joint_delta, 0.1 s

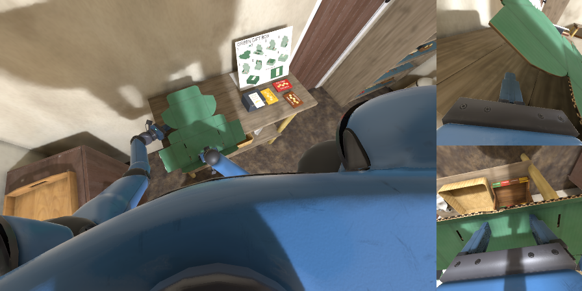R joints -38 -13 104 -14 -67 31, 396 -33 804, 46 7 -89, -16 99 -1, 83. L joints 13 24 40 79 -64 70, 632 138 833, 50 -80 -34, -84 -54 1, 0. Torso joints 734. Base. Head -16 67. Camera 86 -15 1635, 37 -11 -92, -28 -96 0

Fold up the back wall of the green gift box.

R515516501531458474501 L456493533498536534501 B500500500
